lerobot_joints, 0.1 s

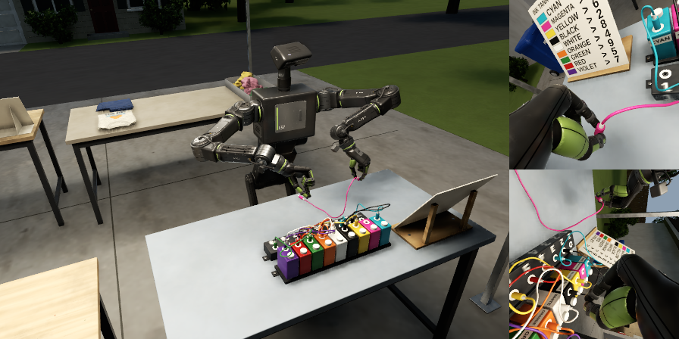R joints 75 52 -72 98 104 -45 -85, 564 -137 218, 67 19 -71, -27 96 1, 0, tips 14 38 123, 19 49 125, 6 44 68, -10 41 61, -21 40 55. L joints 106 36 -116 124 63 -94 128, 431 181 147, -3 5 -100, -78 -63 -1, 2, tips 15 -35 124, 16 -58 125, 6 -45 64, -10 -43 57, -22 -42 52. Torso joints 464. Base. Camera 1524 -659 935, -83 27 -49, 33 94 -4
{"right_j1.pos": 75.2, "right_j2.pos": 52.3, "right_j3.pos": -72.1, "right_j4.pos": 98.0, "right_j5.pos": 103.9, "right_j6.pos": -45.4, "right_j7.pos": -85.3, "right_grip.pos": 0, "right_thumb_x.pos": 14.5, "right_thumb_y.pos": 37.6, "right_thumb_z.pos": 123.4, "right_index_x.pos": 18.7, "right_index_y.pos": 48.7, "right_index_z.pos": 124.9, "right_middle_x.pos": 5.9, "right_middle_y.pos": 43.9, "right_middle_z.pos": 67.9, "right_ring_x.pos": -9.7, "right_ring_y.pos": 41.4, "right_ring_z.pos": 61.0, "right_little_x.pos": -21.1, "right_little_y.pos": 40.1, "right_little_z.pos": 55.1, "left_j1.pos": 106.1, "left_j2.pos": 35.7, "left_j3.pos": -116.4, "left_j4.pos": 124.3, "left_j5.pos": 62.9, "left_j6.pos": -93.6, "left_j7.pos": 127.6, "left_grip.pos": 2, "left_thumb_x.pos": 15.2, "left_thumb_y.pos": -34.8, "left_thumb_z.pos": 124.3, "left_index_x.pos": 15.9, "left_index_y.pos": -58.3, "left_index_z.pos": 125.0, "left_middle_x.pos": 6.5, "left_middle_y.pos": -44.8, "left_middle_z.pos": 64.2, "left_ring_x.pos": -10.2, "left_ring_y.pos": -42.7, "left_ring_z.pos": 56.6, "left_little_x.pos": -22.1, "left_little_y.pos": -41.7, "left_little_z.pos": 51.9, "t1.pos": 464.2, "forward.pos": 0.0, "left.pos": 0.0, "turn_left.pos": 0.0}

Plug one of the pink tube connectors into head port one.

{"right_j1.pos": 75.2, "right_j2.pos": 52.3, "right_j3.pos": -72.1, "right_j4.pos": 98.0, "right_j5.pos": 103.9, "right_j6.pos": -45.4, "right_j7.pos": -85.2, "right_grip.pos": 0, "right_thumb_x.pos": 14.6, "right_thumb_y.pos": 42.0, "right_thumb_z.pos": 122.5, "right_index_x.pos": 18.6, "right_index_y.pos": 50.7, "right_index_z.pos": 124.9, "right_middle_x.pos": 5.9, "right_middle_y.pos": 43.9, "right_middle_z.pos": 68.3, "right_ring_x.pos": -9.8, "right_ring_y.pos": 40.9, "right_ring_z.pos": 61.7, "right_little_x.pos": -21.5, "right_little_y.pos": 40.3, "right_little_z.pos": 55.8, "left_j1.pos": 107.0, "left_j2.pos": 42.0, "left_j3.pos": -114.8, "left_j4.pos": 127.6, "left_j5.pos": 58.1, "left_j6.pos": -89.3, "left_j7.pos": 129.6, "left_grip.pos": 0, "left_thumb_x.pos": 16.1, "left_thumb_y.pos": -41.0, "left_thumb_z.pos": 122.7, "left_index_x.pos": 16.8, "left_index_y.pos": -52.1, "left_index_z.pos": 123.0, "left_middle_x.pos": 6.4, "left_middle_y.pos": -44.9, "left_middle_z.pos": 63.6, "left_ring_x.pos": -10.3, "left_ring_y.pos": -42.9, "left_ring_z.pos": 56.4, "left_little_x.pos": -21.3, "left_little_y.pos": -41.2, "left_little_z.pos": 51.5, "t1.pos": 464.2, "forward.pos": 0.1, "left.pos": -0.1, "turn_left.pos": 0.0}
